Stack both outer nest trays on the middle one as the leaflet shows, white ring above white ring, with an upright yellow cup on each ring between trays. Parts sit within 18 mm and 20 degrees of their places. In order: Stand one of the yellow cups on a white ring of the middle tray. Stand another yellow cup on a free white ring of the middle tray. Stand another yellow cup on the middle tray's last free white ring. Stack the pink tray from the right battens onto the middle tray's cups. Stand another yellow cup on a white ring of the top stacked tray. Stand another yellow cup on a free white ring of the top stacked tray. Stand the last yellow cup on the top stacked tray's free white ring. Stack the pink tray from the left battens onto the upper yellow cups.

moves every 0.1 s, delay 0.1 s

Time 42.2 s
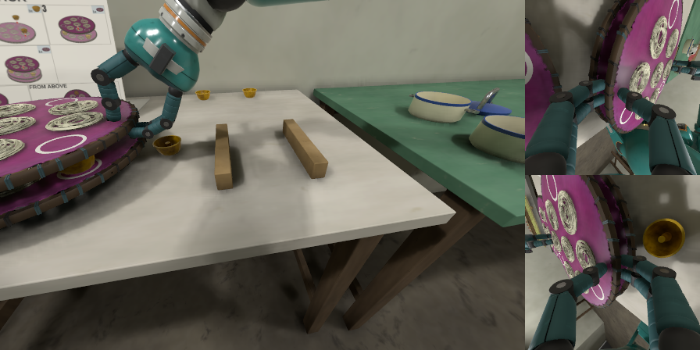C539 R446524315430570483568572515016t500484645i512517647m488516647e556478295 L370525299570570515569429515016t500516645i512483647m488483647e361449233 E500538

Rt500497500i500504500m500503500 Lt500503500i500497500m500497500
Rt500496500i500504500m500504500 Lt500504500i500496500m500496500
Rt500490500i500508500m500509500 Lt500510501i500492500m500492500
R499500500t500490500i500506500 Lt500511501
Lt500508501
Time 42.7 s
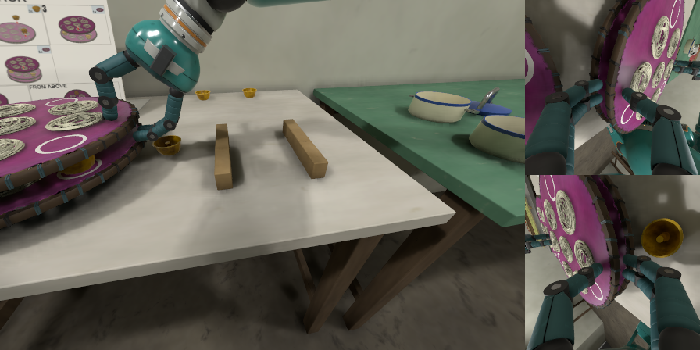C539 R446524315431570483569571515031t500475645i512524647m488523647e556478295 L370525299569571514569429515030t500524645i512477647m488477647e361449233 E500538

R500499500t500498500m500502499 Lt500502500
R504498501t500501501 L496498500t500499500
R507496502t500497501i500504500m500504500 L493495499t500502500i500496500m500496500
R508490502t500497500m500504500 L492490498t500503500
R507483502 L492483498
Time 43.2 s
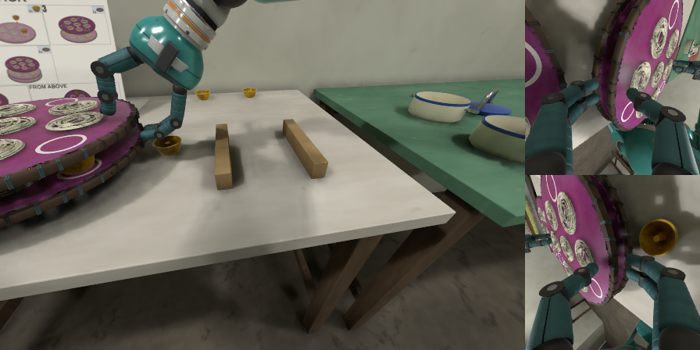C539 R449522316431570483569571515042t500469646i512529647m488529647e558477295 L367523299569571514569429515042t500530646i512471647m488471647e361448233 E500538

R507473502i500502500 L492473498m500498500
R508466502 L493467498
R506469501500500500500 L494470499
R504479501 L496479499
R502490500 L498490500
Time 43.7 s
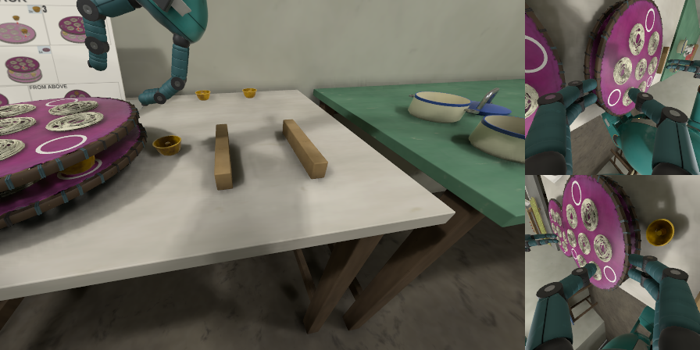C539 R452508316431571484569571515045t500468645i512530647m488530647e561470297 L364509298569571515569430515045t500531646i512470647m488470647e361443231 E500538

L499497500
hold
L500500500
B501500501
B504502508
R500500501 B509506520
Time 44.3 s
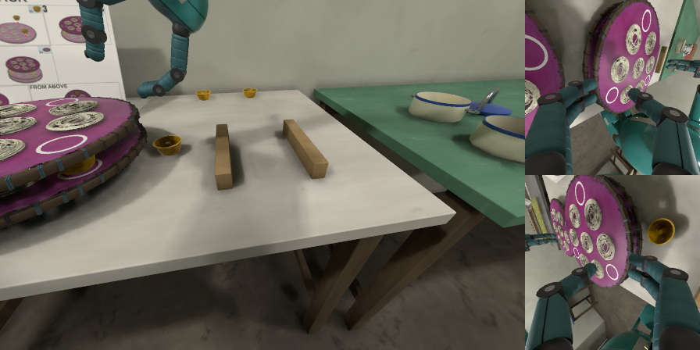C539 R452506316431571484569571515045t500468645i512531647m488530647e562468297 L364507298569571514569429515045t500531646i512470647m488470647e362443231 E500538

B516511535
B522515547
B527518558
B531520566
B533522571
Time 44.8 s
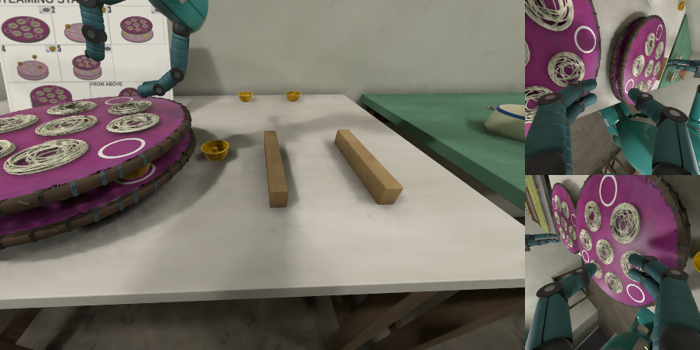C539 R452506316431571484569571515045t500468645i512531647m488530647e562468297 L364507298569571515569429515045t500531646i512470647m488470647e361443230 E500538

B533523571
B532522570
B530521566
B526518558
B521514547
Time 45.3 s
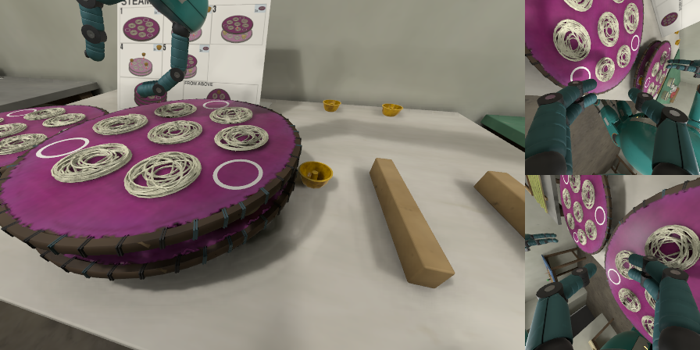C539 R452507316431571483569571515045t500468645i512531647m488530647e565468294 L364508298569571515569429515045t500531646i512470647m488470647e363442231 E500538

B516511536
B510507523
hold
hold
hold
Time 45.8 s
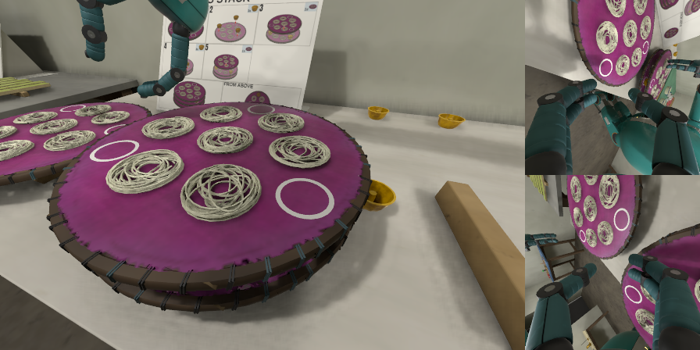C539 R452507316431571483569571515045t500468645i512531647m488530647e562468297 L364508298569571514569429515045t500531646i512470647m488470647e362443230 E500538

hold
hold
hold
hold
R502500499500501500500t500499500i500501500m500501500
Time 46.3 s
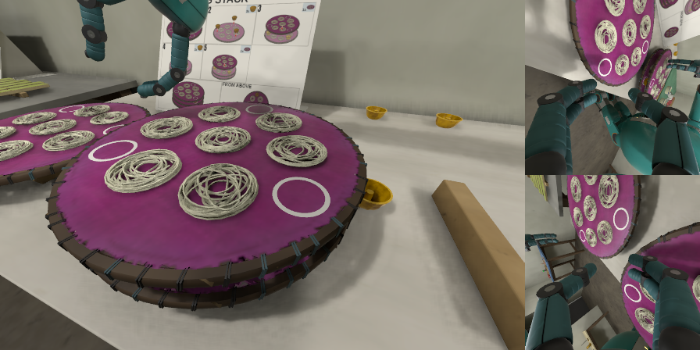C539 R452506316431571484569571515045t500468645i512531647m488530647e562468297 L364508298569571514569429515045t500531646i512470647m488470647e362443230 E500538

R510499497501505498500t500491500i500509500m500509500
R521498495501511495500
R537496491500520491500
R549495488500527488500
R555493488499530487500
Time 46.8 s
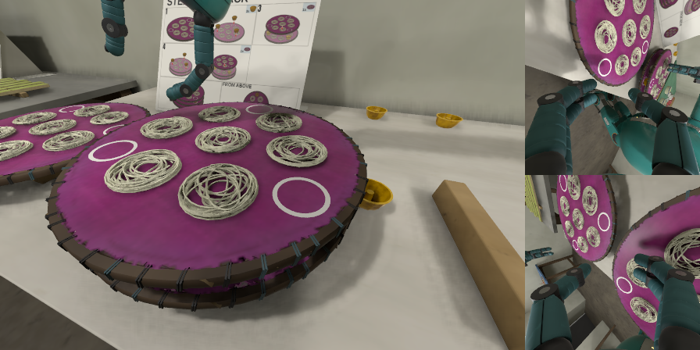C539 R468506313439579504579561494062t500460645i512539647m488539647e577456295 L364507298569571514569429515045t500531646i512470647m488470647e362443230 E500538

R557493490497531487500
R558494491494532486500
R558496492492532487500
R559498492491533487500e523477486
R560500491490533488500e521480485
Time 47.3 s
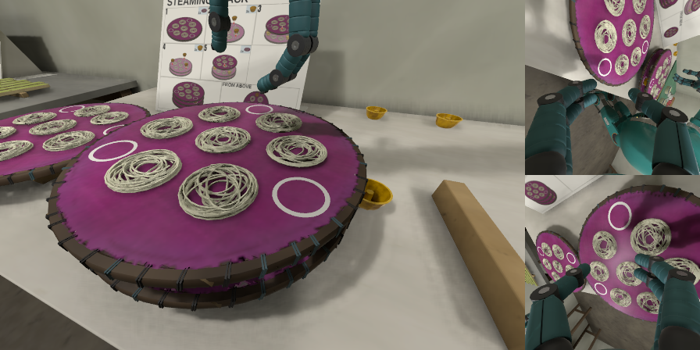C539 R497503309465591523574542448062t500460645i512539647m488539646e591444289 L364508298569571514569429515045t500531646i512470647m488470647e362443230 E500538

R559504490489533489500e522488485
R557511488487532491500e522495485
R553521485486532492500
R546529481486532493500
R531538478486531495500
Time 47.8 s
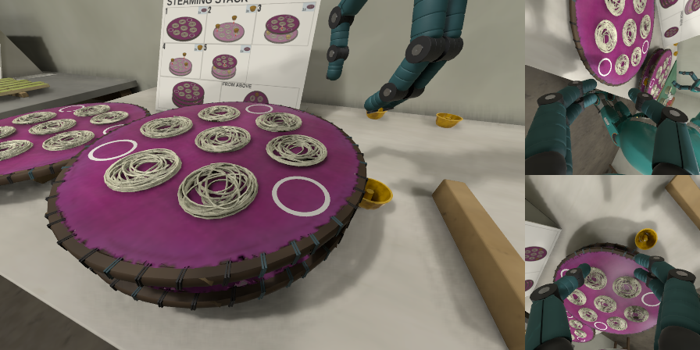C539 R531511301495599512528513405062t500460645i512539647m488539646e606440280 L364507298569571514569429515045t500531646i512470647m488470647e362442230 E500538

R518544476487529497500
R507538481492518499500
R500526487497506500500e496511504
R498513493499501500500e496504503
hold
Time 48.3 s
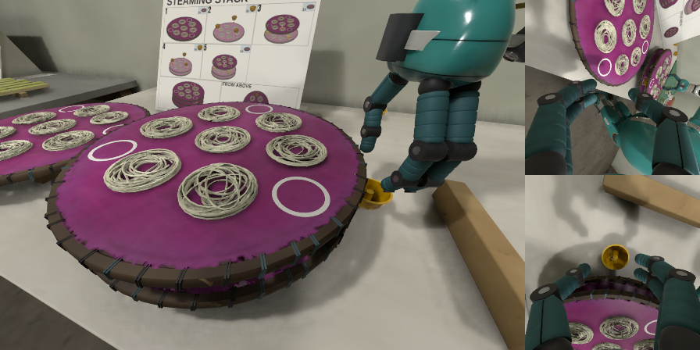C539 R535528292500600500500500400062t500460645i512539647m488539646e606448281 L364507298569571515569429515045t500531646i512470647m488470647e362443230 E500538

R500500500
hold
R500501500
R500508500
R501516500
R501521500500500499500
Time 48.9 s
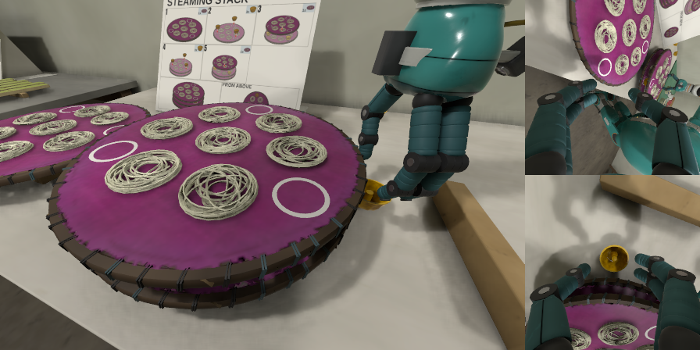C539 R535531292499600500500500400062t500460645i512539647m488539646e606449281 L364508298569571514569429515045t500531646i512470647m488470647e362443230 E500538

R500521499t500504500i500496500m500496500
R500515499t500512500i500488500m500488500
R500507500t500512500i500488500m500488500
Rt500503500i500497500m500497500
Rt500502500i500497500m500498500
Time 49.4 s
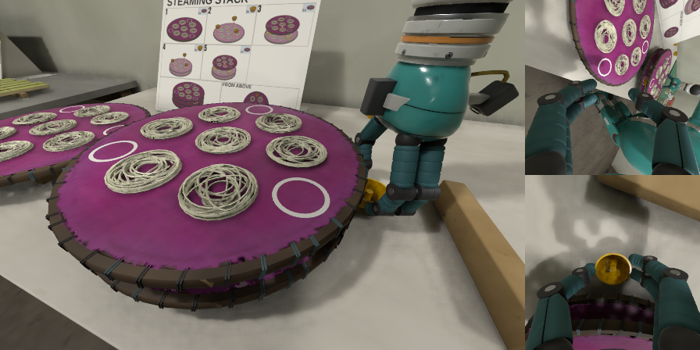C539 R535538292500600500500500400042t500470645i512529647m488529647e605454282 L364508298569571514569429515045t500531646i512470647m488470647e362443230 E500538

R500500500t500502500m500498500
Rt500505499i500496499m500496499
R501498500
R503490500i500497499
R505480501500498500500
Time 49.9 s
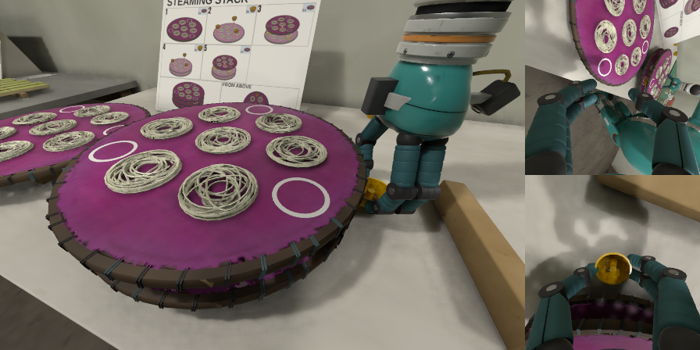C539 R536537292500600500500500400040t500471645i512528646m488528646e606453282 L364508298569571514569429515045t500531646i512470647m488470647e362443230 E500538

R506464509500492500500
R503450516500486500500e503470493
R490445509500482500500e493469499
R475447497500480500500e484473506
R462463479499480500500e473480514
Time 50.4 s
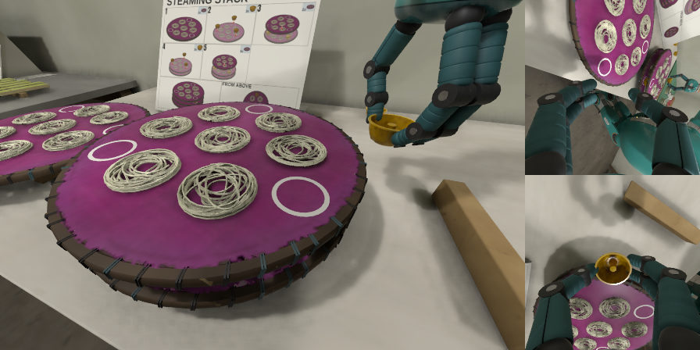C539 R534514296500600500523500403039t500471645i512528646m488528646e607442279 L364507298569571514569429515045t500531646i512470647m488470647e362443230 E500538

R454482466499480500500
R453498460500481500500
R456508461500482500500
R467512470500488500500
R479512481500494501500
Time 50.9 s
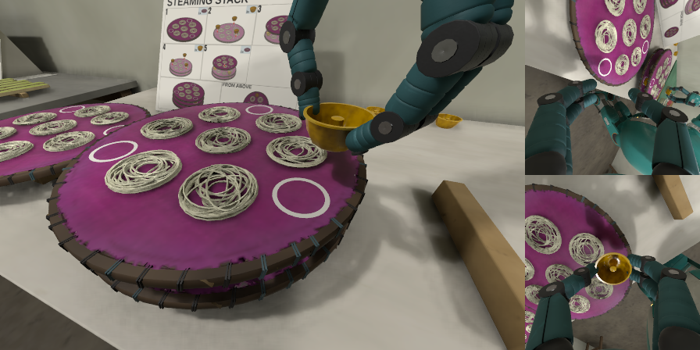C539 R510510276501600501556500417039t500471645i512528646m488528646e582438292 L364508298569571514569429515045t500531646i512470647m488470647e362443230 E500538

R490508490499498501500
hold
hold
hold
R499510502
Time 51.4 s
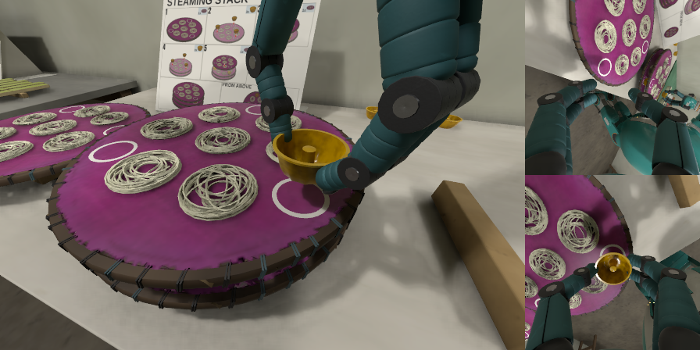C539 R508512274500600500558500418039t500471645i512528646m488528646e579439293 L364508298569571514569429515045t500531646i512470647m488470647e362443230 E500538

R498518503i500498500m500498500
R498515502t500501500i500499500m500499500
R500507501t500499500i500501500m500501500
R500502500t500498500i500502500m500502500
Rt500496500i500504500m500504500
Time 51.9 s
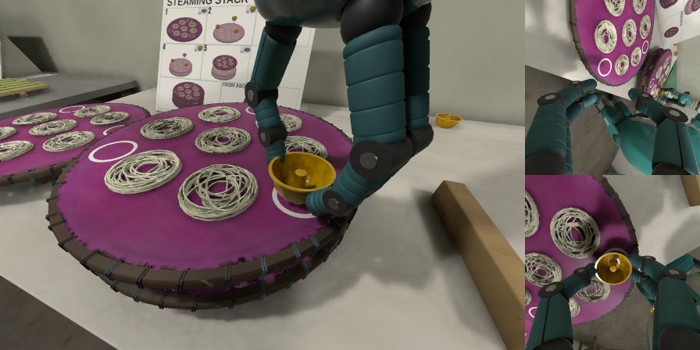C539 R507518275500600500557500418042t500470645i512529647m488529646e578443294 L364508298569571514569429515045t500531646i512470647m488470647e362443230 E500538

Rt500495500i500505500m500505500
Rt500494500i500506500m500506500
Ri500505500
Rt500497500
R500498500t500496500i500504500m500504500e499494499
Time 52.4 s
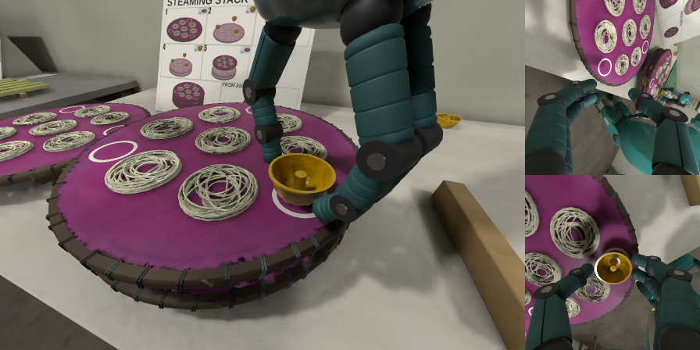C539 R507518275500600500557500418054t500464645i512535646m488535646e578443294 L364508298569571514569429515045t500531646i512470647m488470647e362443230 E500538

R501488501t500496500i500504500m500504500
R504478504500503500500
R521480516499512501500
R541486530499520502500
R552495538499524503500
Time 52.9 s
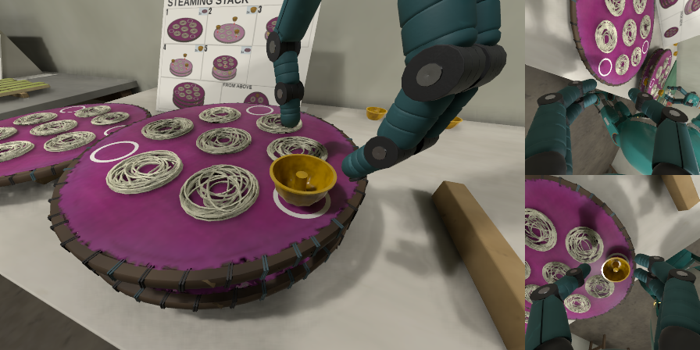C539 R513510280499600499547500412062t500460645i512539646m488539646e584438291 L364508298569571514569429515045t500531646i512470647m488470647e362443230 E500538

R554501541499525503500
R554505540499525502500
R554507540499526502500e540501468
R554508540500526503500
R553508539501525503500
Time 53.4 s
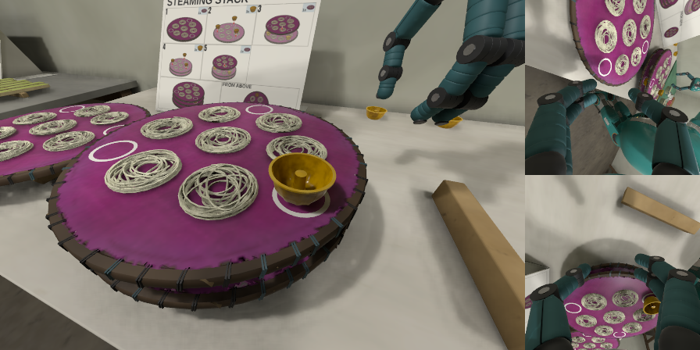C539 R545512304491600499496499400062t500460645i512539646m488539646e616440271 L364508298569571514569429515045t500531646i512470647m488470647e362442230 E500538

R554509539501525502500
R554511540501526502500
R552511539502526502500
R553511538502526502500
R553512539502526502500e503504497
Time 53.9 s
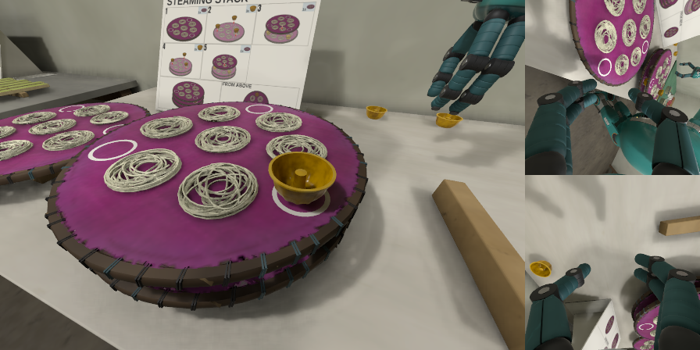C539 R574517326487599506449499414062t500460645i512539646m488539646e624444262 L364507298569571514569429515045t500531646i512470647m488470647e362442230 E500538

R552512539502525502500
R551513538503525502500
R551514537503525501500
R550514537503524501500
R546514535503521501500
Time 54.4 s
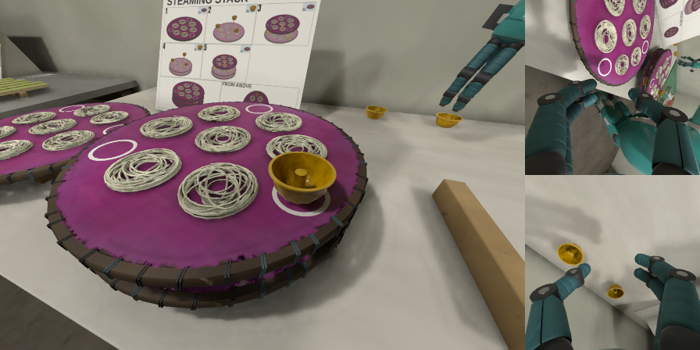C539 R599524345488598515418498443062t500460645i512539646m488539646e623448265 L364507298569571514569429515045t500531646i512470647m488470647e362442230 E500538

R536512527502513500500
R524509519
R511505510
hold
hold
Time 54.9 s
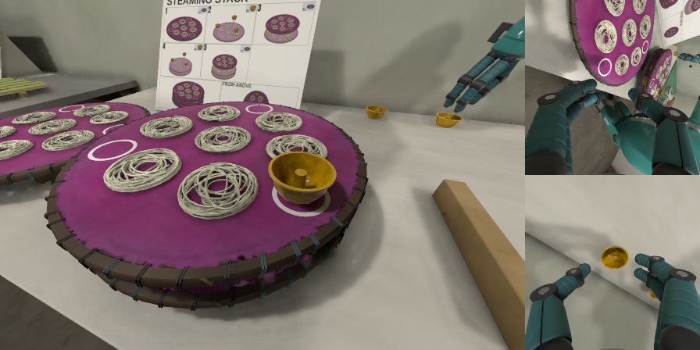C539 R614529356490598518410499457062t500460645i512539646m488539646e617455272 L364507298569571514569429515045t500531646i512470647m488470647e362442230 E500538

hold
R498508501
R497516502
R497521503
R498520504501500500500t500504500i500496500m500496500
